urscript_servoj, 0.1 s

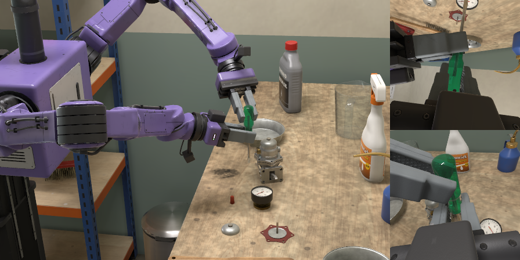R joints 112 30 61 115 -1 55 -89, 585 24 169, 84 45 -31, 47 -88 0, 21. L joints 140 30 36 102 15 -22 116, 583 31 219, 39 -73 -56, 88 47 0, 22. Torso joints 763. Camera 789 -1416 878, -21 88 -43, 98 21 -4
servoj([1.9482, 0.5162, 1.0670, 2.0124, -0.0109, 0.9670, -1.5580]) # right
rq_move(198) # right
servoj([2.4374, 0.5233, 0.6348, 1.7844, 0.2591, -0.3834, 2.0311]) # left
rq_move(195) # left
set_torso([0.763])

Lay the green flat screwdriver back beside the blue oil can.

servoj([1.9469, 0.5172, 1.0670, 2.0091, -0.0115, 0.9628, -1.5571]) # right
rq_move(255) # right
servoj([2.4386, 0.5257, 0.6361, 1.7875, 0.2603, -0.3852, 2.0319]) # left
rq_move(255) # left
